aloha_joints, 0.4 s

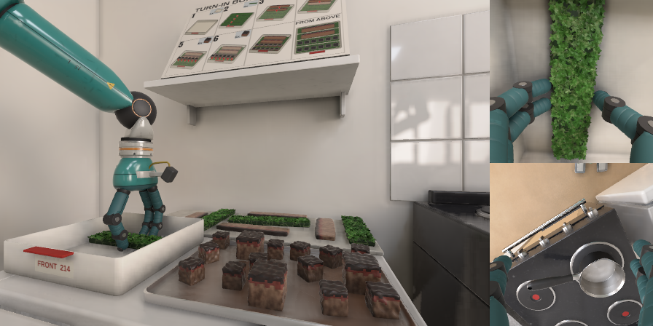R joints 133 76 -61 106 125 -115 -19, 389 -205 1169, 0 0 -100, 0 100 0, 126, tips 0 -75 146, 12 74 147, -12 74 147. L joints 62 126 -66 113 -67 59 -148, 331 532 871, 0 0 -100, -89 -46 0, 44, tips 0 32 146, 12 -30 147, -12 -30 146. Torso joints 407. Base. Head 46 0. Camera 162 65 1008, 70 72 0, 72 -70 0
[1.085, 2.198, -1.156, 1.975, -1.177, 1.032, -2.582, 0.35, 0.000, 0.032, 0.146, 0.012, -0.030, 0.147, -0.012, -0.030, 0.146, 2.321, 1.334, -1.060, 1.845, 2.187, -2.009, -0.339, 1.00, 0.000, -0.075, 0.146, 0.012, 0.074, 0.147, -0.012, 0.074, 0.147, 0.407, 0.000, 0.000, 0.000, 0.801, 0.000]

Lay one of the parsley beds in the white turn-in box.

[1.084, 2.197, -1.158, 1.975, -1.178, 1.031, -2.582, 0.41, 0.000, 0.035, 0.146, 0.012, -0.034, 0.147, -0.012, -0.034, 0.146, 2.321, 1.333, -1.060, 1.844, 2.186, -2.009, -0.338, 1.00, 0.000, -0.075, 0.146, 0.012, 0.074, 0.147, -0.012, 0.074, 0.147, 0.407, 0.000, 0.000, 0.000, 0.801, 0.002]
